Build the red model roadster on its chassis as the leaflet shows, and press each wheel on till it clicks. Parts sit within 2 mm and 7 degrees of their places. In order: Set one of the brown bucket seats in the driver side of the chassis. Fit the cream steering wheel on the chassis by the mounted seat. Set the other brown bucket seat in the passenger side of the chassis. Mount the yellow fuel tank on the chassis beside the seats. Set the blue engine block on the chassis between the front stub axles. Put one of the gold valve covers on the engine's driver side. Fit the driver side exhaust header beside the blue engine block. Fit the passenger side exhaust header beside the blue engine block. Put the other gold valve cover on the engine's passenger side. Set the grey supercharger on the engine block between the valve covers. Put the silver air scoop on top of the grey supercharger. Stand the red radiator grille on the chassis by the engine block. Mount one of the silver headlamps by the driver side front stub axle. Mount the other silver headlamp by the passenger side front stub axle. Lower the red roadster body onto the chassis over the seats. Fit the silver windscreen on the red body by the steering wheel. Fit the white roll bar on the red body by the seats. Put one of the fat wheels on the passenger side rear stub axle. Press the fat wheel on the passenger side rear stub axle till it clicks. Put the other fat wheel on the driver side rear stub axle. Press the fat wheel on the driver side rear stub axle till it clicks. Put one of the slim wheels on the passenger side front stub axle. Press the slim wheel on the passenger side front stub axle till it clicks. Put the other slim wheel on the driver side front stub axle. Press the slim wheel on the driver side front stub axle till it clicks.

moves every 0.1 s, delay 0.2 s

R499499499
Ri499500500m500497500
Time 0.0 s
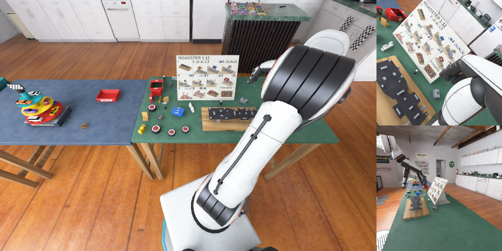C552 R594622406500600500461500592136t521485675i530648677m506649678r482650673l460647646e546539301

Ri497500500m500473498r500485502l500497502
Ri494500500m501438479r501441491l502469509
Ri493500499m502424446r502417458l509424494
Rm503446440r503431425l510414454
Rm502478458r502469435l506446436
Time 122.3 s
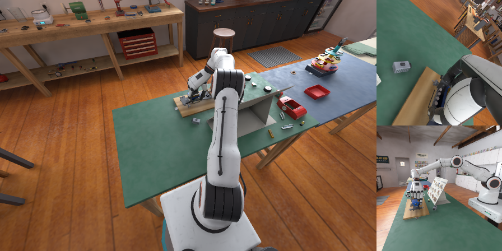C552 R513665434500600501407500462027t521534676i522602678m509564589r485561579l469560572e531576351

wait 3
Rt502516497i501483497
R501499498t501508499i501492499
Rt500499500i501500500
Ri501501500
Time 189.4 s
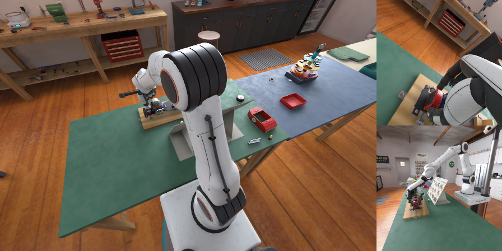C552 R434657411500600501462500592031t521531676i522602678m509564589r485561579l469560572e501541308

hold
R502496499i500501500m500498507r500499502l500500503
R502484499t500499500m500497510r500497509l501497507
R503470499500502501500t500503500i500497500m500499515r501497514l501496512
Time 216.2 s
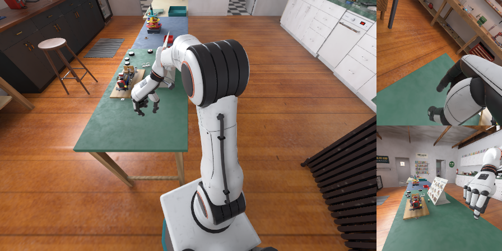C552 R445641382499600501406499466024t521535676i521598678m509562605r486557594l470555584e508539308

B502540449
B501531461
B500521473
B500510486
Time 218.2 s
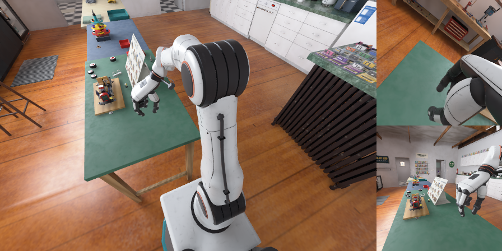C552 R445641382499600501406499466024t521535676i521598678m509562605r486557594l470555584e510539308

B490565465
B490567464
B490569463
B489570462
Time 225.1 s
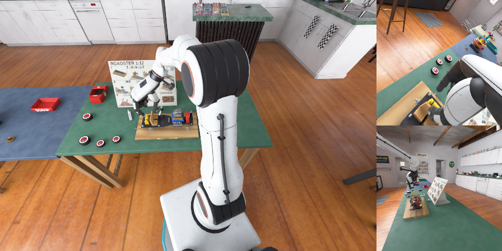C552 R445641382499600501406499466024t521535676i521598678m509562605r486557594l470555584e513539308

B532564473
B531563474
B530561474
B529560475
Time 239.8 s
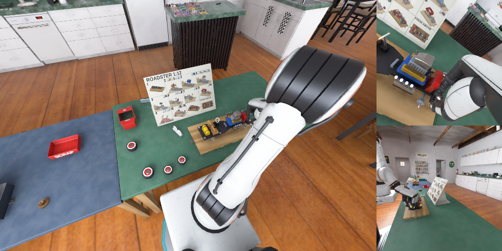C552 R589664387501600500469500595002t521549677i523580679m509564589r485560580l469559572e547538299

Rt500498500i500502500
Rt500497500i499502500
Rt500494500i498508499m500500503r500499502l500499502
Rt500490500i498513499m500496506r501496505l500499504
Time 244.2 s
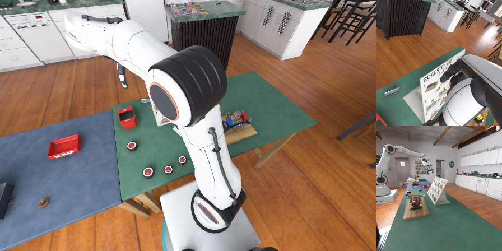C552 R432608403490599514575498566076t521500677i521633679m509562605r486557594l470555585e494540300

R459547503501509502500
R463549503501508502500
R467551503501508502500
R471553503501507502500
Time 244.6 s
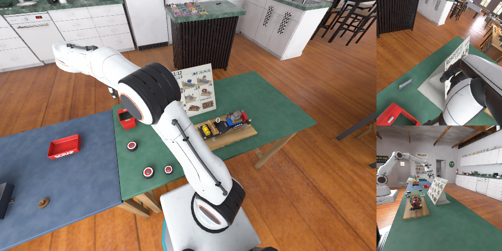C552 R411632405491598517585498553076t521500677i521633679m509562605r486557594l470555585e476554310

R474554502501506502500
R480549501501505502500
R487542501501504502500
R493530501
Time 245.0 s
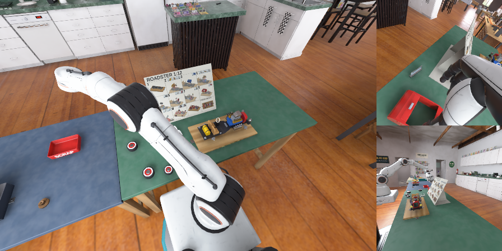C552 R401652406492598519589499545076t521500677i521633679m509562605r486557594l470555585e463571317

R497520501501501501500
R500509500
hold
hold
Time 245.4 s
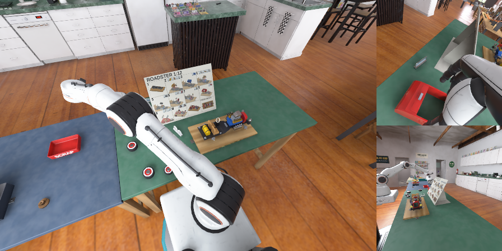C552 R398663407492598520590499543076t521500677i521633679m509562605r486557594l470555585e459577318

hold
R501499500
hold
R502503500
R503510499499499501500
R503518499
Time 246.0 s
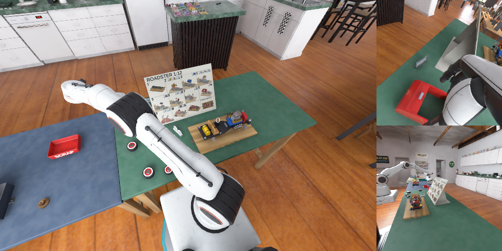C552 R398663407491598520590499543076t521500677i521633679m509562605r486557594l470555585e459577318

R502522499
R501519499t500503500i500497500
R501510499
R501502500t500503500
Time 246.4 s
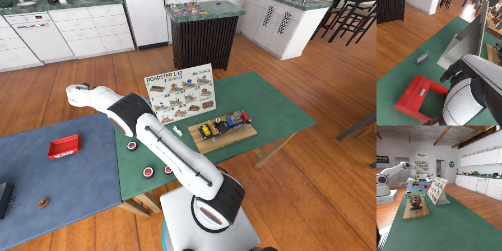C552 R399672407491598519590500544075t521500677i521632679m509562605r486557594l470555585e458579319

Rt500503500i500498500
Rt500503500i500497500
Rt500503500
Rt500503500i500498500
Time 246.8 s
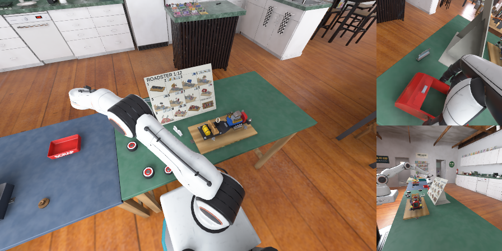C552 R399673407490598519590500544069t521505677i521628679m509562605r486557594l470555585e458580320

Rt500503500i500497500
Rt500503500
Rt500503500i500497500
Rt500503500i500497500
Rt500503500
R502499499r500500499
R503498499t501512500i501488500m500500497r500500496l500500497
R503498499t501522499i501479499m500500495l501500496
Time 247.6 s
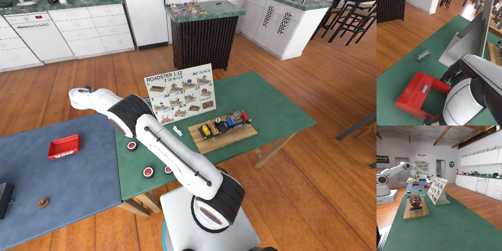C552 R399673407490598519590500544062t521509677i521624678m509562605r486557594l470555585e458579320

Rt501525499i502476499r500500496
Rt501527498i502474498m500500495r500500496l501501496
Rm500500496r500500496
R501497500m500500496r500501496l501501497
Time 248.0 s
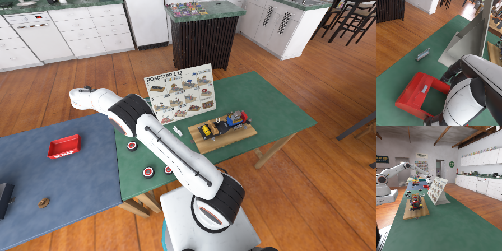C552 R399673407490598519590500544060t521511677i522622678m509562600r486557589l470556580e459579319

R503486500498499500500m501500496r500501496l500501497
R505472500495498500500m501500496r500501496l500501497
R510455500491496499500m500500496r499501496l500501497
R516446500487494499500m500501496r499501497l500501497
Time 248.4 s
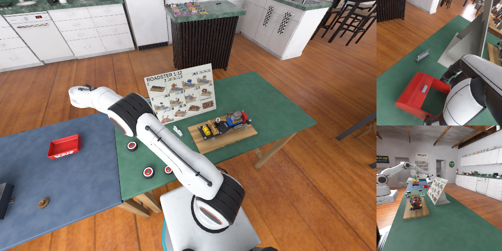C552 R400665406490599514589502546059t521511677i522622678m510562593r486558583l470558575e460576319

R520440500483492500500
R524441499480490500500m500502498r500502498l500501498
R528443498479488501500
R532446497479487503500
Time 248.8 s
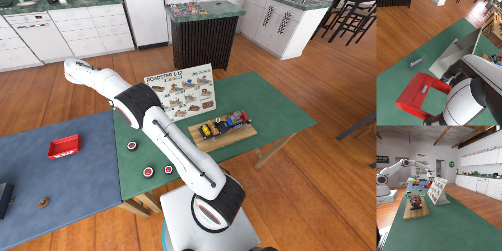C552 R408644405491599491583513554060t521511677i522622678m509563590r486559581l469559573e468569322

R537448497479486506500t502526498m500500499r499502499
R540451496480485509500
R544453494482484512500
R547456493483483514500
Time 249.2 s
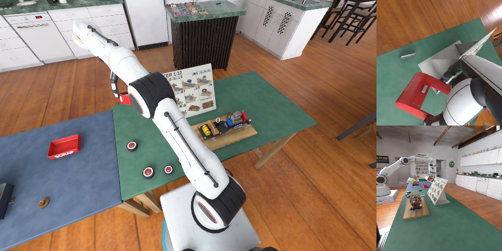C552 R422621402488591460569537563060t521511677i522622678m509564589r485561580l469559572e478563326

R550460492486483516500
R553465491489483517500
R558468488493483518500
R560473488497484520500
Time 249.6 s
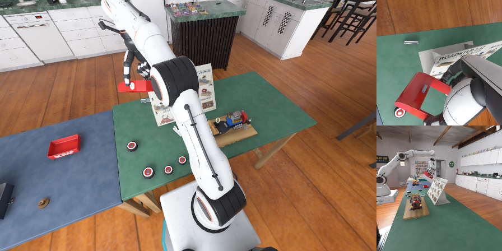C552 R443603397482577438539563567060t522511677i522622678m509564589r485561579l469559572e495552324

R561480487502485519500
R562486486506485518500
R562492484509486517500
R563498484512487515500
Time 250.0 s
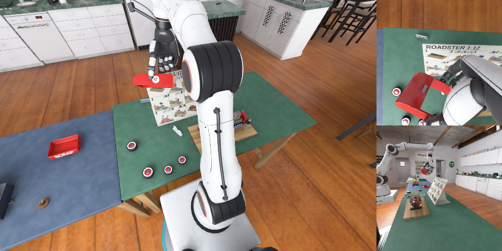C552 R468594392476571434502568573060t522511677i522622678m509564589r485561579l469559572e514539310

R562505484515489513500
R561511483517490511500
R558518483518492507500
R556525483519493504500
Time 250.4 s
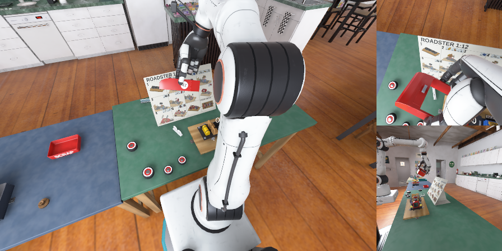C552 R495597385471579445475549583060t522511677i522622678m509564589r485561579l469559572e523533290

R552531484518494501500
R549536485518495499500
R544542486517496497500
R539546487516497496500
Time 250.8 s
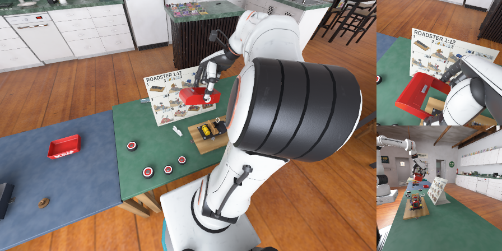C552 R521614380472591469464520591060t522511677i522622678m509564589r485561579l469559572e523531276

R532549489514498495500
R527551490512499494500
R519548493509499494500
R511544495506499496500
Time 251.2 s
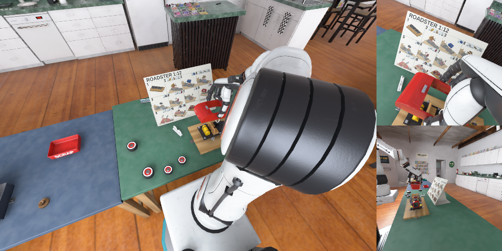C552 R535636376479597488463503593060t522511677i522622678m509564589r485561579l469559572e521531272

R505537498504500497500
R501530499
R499521500
R499515500
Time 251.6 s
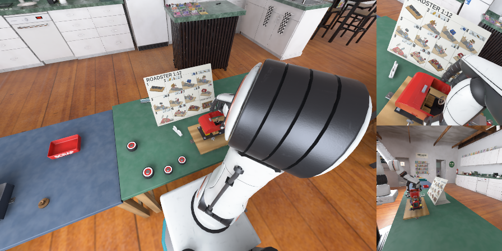C552 R537650376481598493463500593060t522511677i522622678m509564589r485561579l469559572e524531277

R499509500
R499505500500500500500
R499502500
hold
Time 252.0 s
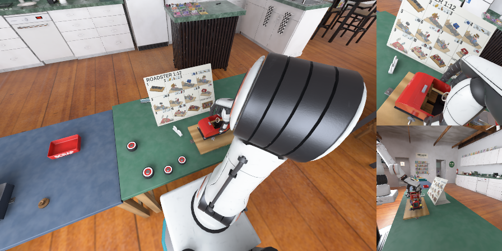C552 R537655376482598492462500593060t522511677i522622678m509564589r485561579l469559572e526531280

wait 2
R500500500
hold
R499501500
R498501500500499500500
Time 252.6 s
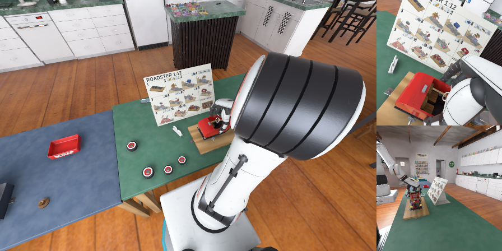C552 R537656376482598492462500593060t522511677i522622678m509564589r485561579l469559572e526531280

R498501500
R499502500500500501500
R499504499
R500505499
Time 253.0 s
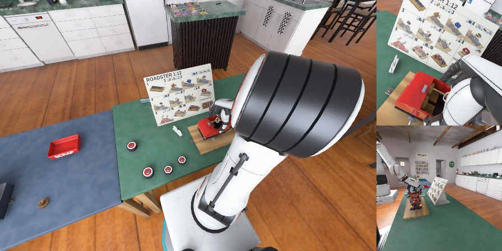C552 R536656376482598492462500592060t522511677i522622678m509564589r485561579l469559572e526532281

R500505499
R500505500
R500504500
R500504500
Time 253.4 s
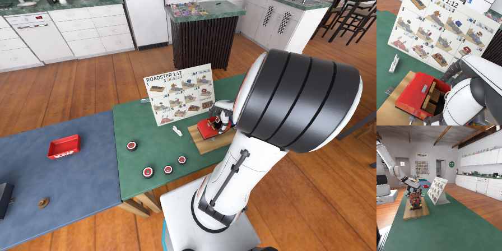C552 R536659376481598492462500592060t522511677i522622678m509564589r485561579l469559572e527532283

R500505500
R500504500
R500499500
hold
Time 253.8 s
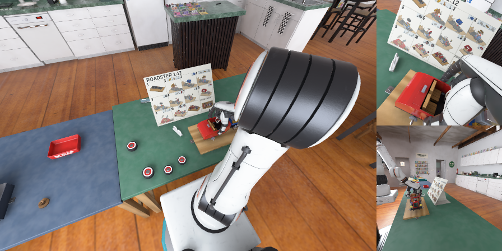C552 R536660376481598492462500592061t522511677i522622678m509564589r485561579l469559572e528532284

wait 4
R500499499500500500500t500517499i500483499
Rt500504500i500496500
Rt500499500i500501500
R500499500t500499500
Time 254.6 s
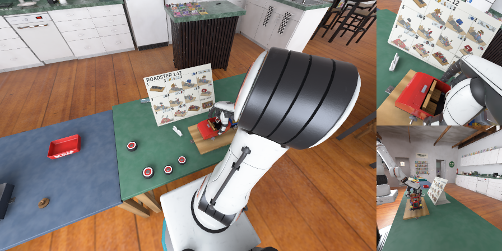C552 R536660376481598492462500592063t522510677i522623678m509564589r485561579l469559572e528532284

Rt500498500i500501500
Rt500498500i500502500
Rt500493500i500507500m500499504r500499502l500499502
Rt500492500i500508500m500498509r500500505l501496504
Rm500497511r500498505l500499506
Rt499498500m500499510r500497509l501499504
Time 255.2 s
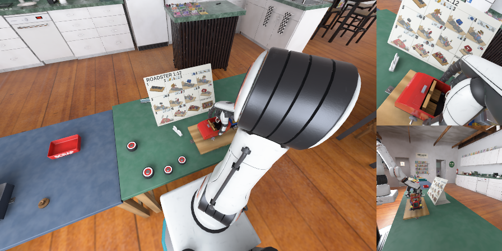C552 R536660376481598492462500592073t522503677i522630678m509562593r486560582l469558574e527532284

R499500500m500501507l500501505
R498500500r500501505l501498506
Rm500501503r500500503
Rr500500503l501499503
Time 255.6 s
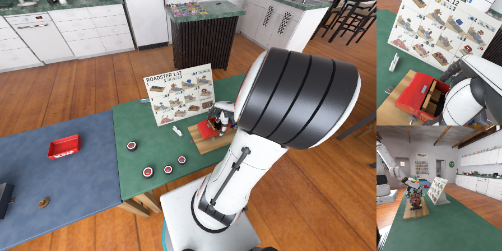C552 R536660376481598492462500592076t521500677i522632678m509562604r486558591l469557581e527532284

R500500499r500499502
Rl501500501
R500493500
R500481500
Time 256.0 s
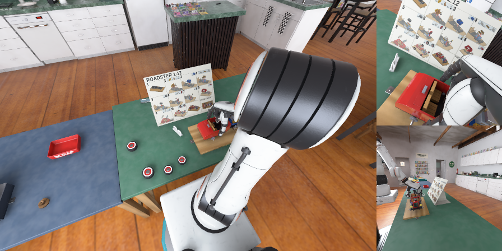C552 R536660376481598492462500592076t521500677i522632678m509562606r486558593l470555584e527532284

R494474499499498501500
R482473498498495503500
R469474498497492504500t500504500i500495500
R457472497494488505500t500510500i500489500
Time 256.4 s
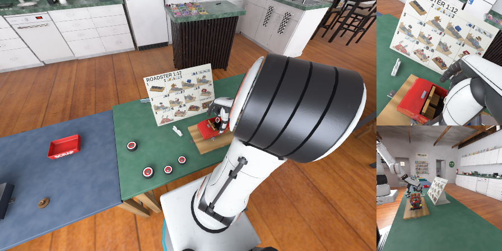C552 R532651375479597490459500591076t521500677i522632678m509562606r486557593l470555585e524531278

R446475499490483503500t500510500i500488500
R439484502487480498500t500510500i500489500
R438494505487479493500t500509500i500488500
R440500505490479488500t500509500i500488500
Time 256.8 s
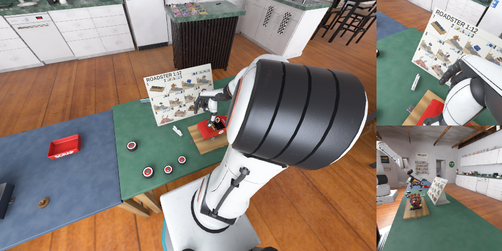C552 R510641374483595473439511578059t521511677i522619678m509562606r486557593l470555585e523531279

R442504504493480485500t500509500i500488500
R443505504497481483500t500509500i500488500
R445506504500483482500t500510500i500488500
R445506505503484482500t500510500i500488500
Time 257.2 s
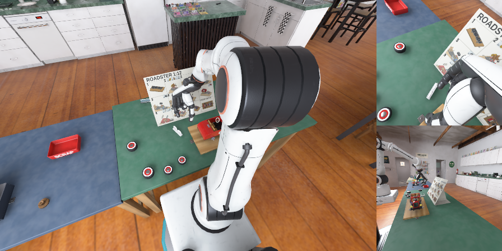C552 R484642376520590462424539552037t521524677i522602678m509562606r486557593l470555585e520533292

R443507507507484481500t500511500i500487500
R442508510511485481500t500512500i500488500
R441510514514486481500t500512500i500494500
R441513518517489482500t500512500i500496500
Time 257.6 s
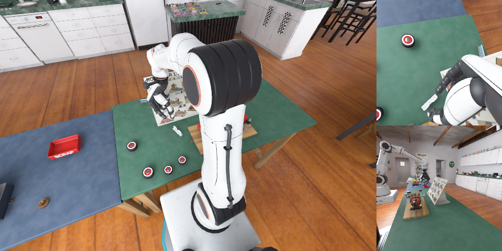C552 R464644380550583476428556541018t521536677i522588679m509562606r486557593l470555585e507537302

R443515523520496485500t500503499i501495499
R447516529522503490500t501509497i502488496m500500497r500500497l500501497
R455517536523511497500t500501500i500499500m499500500r500500501l500501500
R463517541525517504500t500509498i500495498m500499498r500500499l500500499
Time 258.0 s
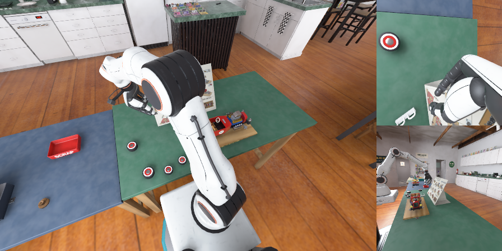C552 R440650392570571500439559553004t522546676i523580677m509562605r486557593l470555584e487547310

R473515544524522510500t501515496i502489496m500500496r500501496l501501497
R481512547523525515500t499500501i499505501m500500501r500500501l501500501
R488511551522525518500
R493510553521523519500m500500503r500500503
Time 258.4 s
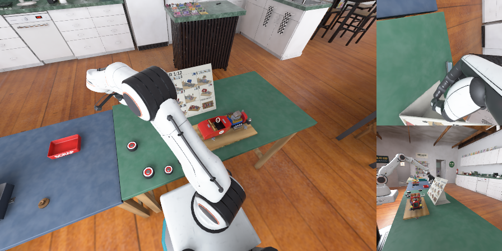C552 R426657411562578503458530586000t522555674i524575675m509562602r486558590l470556582e476559318

R496511555519519517500m500500501r500500501
R498512553516514514500
R499513547514509510500
R501512538511504506500
